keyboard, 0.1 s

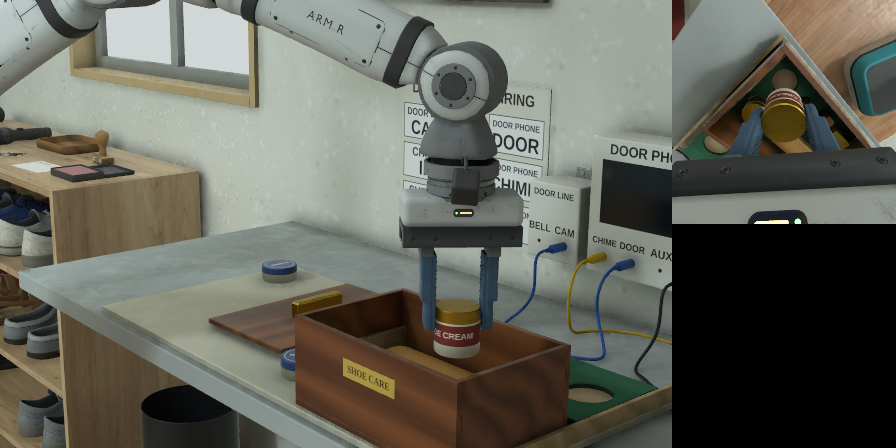R 116 325 966, 0 100 0, -100 0 -2, 43. Base. Camera 479, 0 24 97, 100 0 0

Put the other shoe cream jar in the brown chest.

> a1 f13 x10
